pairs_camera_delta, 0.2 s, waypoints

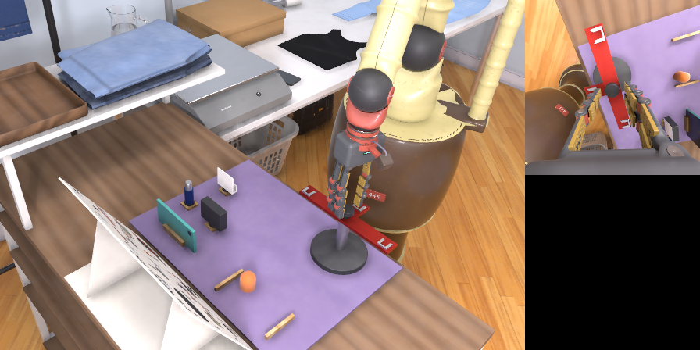R 187 58 1146, -5 78 62, -87 27 -41, 49. Camera 1741, 5 -78 -62

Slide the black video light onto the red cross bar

position x=-31 y=-21 z=-7 rotation rx=+0.1 ry=-1.5 rz=-1.1 grip=-3
